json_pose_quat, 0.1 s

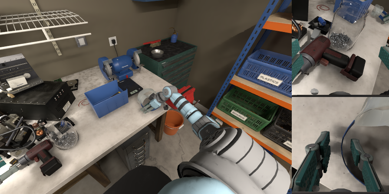R 485 -385 36, 52 29 -81, 48 -88 -1, 35. L 535 246 133, 43 -85 -29, -81 -51 30, 120. Camera 84 -53 629, 56 -46 -69, -64 -77 0
{"right": {"position": [0.485, -0.385, 0.036], "rotation": [0.080, -0.921, -0.233, -0.302], "gripper": 0.035}, "left": {"position": [0.535, 0.246, 0.133], "rotation": [0.389, 0.743, -0.306, 0.450], "gripper": 0.120}}

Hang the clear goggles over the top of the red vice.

{"right": {"position": [0.486, -0.384, 0.032], "rotation": [0.077, -0.921, -0.232, -0.302]}, "left": {"position": [0.535, 0.247, 0.133], "rotation": [0.390, 0.743, -0.306, 0.450]}}
